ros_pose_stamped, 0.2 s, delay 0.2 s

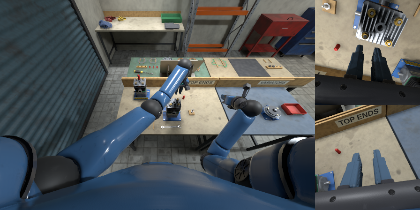R 521 -436 322, 78 -12 -62, -16 -99 0, 24. L 610 -150 267, 0 0 -100, -10 100 0, 19. Base. Head 0 56. Camera 102 0 852, 56 0 -83, 0 -100 0
right_pose: {position: {x: 0.5211, y: -0.4363, z: 0.3224}, orientation: {x: 0.897, y: -0.071, z: 0.435, w: 0.033}}
right_gripper: {position: 0.0240}
left_pose: {position: {x: 0.6105, y: -0.1504, z: 0.2665}, orientation: {x: -0.048, y: 0.999, z: 0.001, w: 0.001}}
left_gripper: {position: 0.0190}
base: {forward: 0.0000, left: 0.0000, turn_left: 0.000}
head: {pan: 0.000, tilt: 0.977}

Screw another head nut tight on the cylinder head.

right_pose: {position: {x: 0.5211, y: -0.4362, z: 0.3224}, orientation: {x: 0.897, y: -0.071, z: 0.435, w: 0.033}}
left_pose: {position: {x: 0.6129, y: -0.1468, z: 0.2751}, orientation: {x: -0.476, y: 0.880, z: -0.001, w: -0.002}}
base: {forward: -0.0001, left: -0.0002, turn_left: 0.000}
head: {pan: -0.001, tilt: 0.976}
